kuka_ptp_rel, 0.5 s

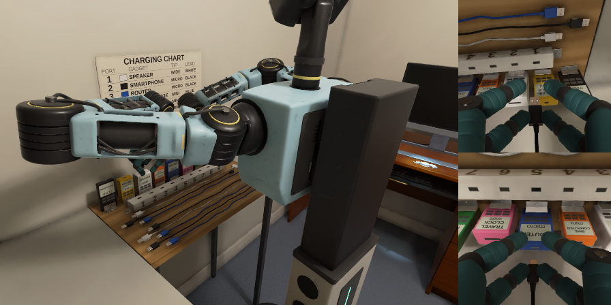R joints 100 1 -110 85 76 -68 -9, 510 75 128, 41 2 -91, -14 99 -4, 13, tips 19 -14 131, 19 14 131, -19 10 129, -19 -13 130. L joints 111 72 -114 138 70 -77 -19, 417 242 165, 37 5 -93, -5 100 3, 17, tips 19 17 131, 19 -16 131, -19 -12 130, -19 15 131. Torso joints 692. Base. Camera -322 557 579, 68 -60 -42, -65 -76 5

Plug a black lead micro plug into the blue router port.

R: PTP_REL {A1 3.59, A2 0.94, A3 1.64, A4 2.75, A5 11.57, A6 -10.57, A7 -16.27}
L: PTP_REL {A1 -0.59, A2 0.34, A3 -1.07, A4 -0.71, A5 3.91, A6 -1.80, A7 -15.07}
L: GRIP(16.7)
